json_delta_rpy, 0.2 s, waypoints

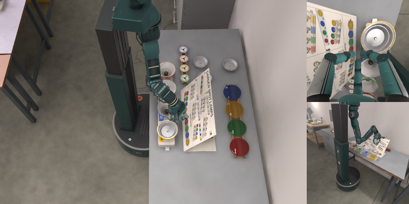R 293 -294 212, 13 -4 -99, -94 30 -14, 16, tips 0 -18 151, 13 8 151, -14 8 151. Base. Camera 326 -1017 1741, -11 46 -88, 98 18 -3

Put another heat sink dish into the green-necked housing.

{"arm": {"position": {"x": 40.4, "y": 34.5, "z": 32.9}, "rotation": {"roll": -1.4, "pitch": -3.5, "yaw": 6.5}, "grip": 0.16, "thumb": {"thumb_x": 0.0, "thumb_y": -2.5, "thumb_z": 1.1}, "index": {"index_x": 4.3, "index_y": 2.2, "index_z": 1.8}, "middle": {"middle_x": -4.3, "middle_y": 2.1, "middle_z": 1.8}}}
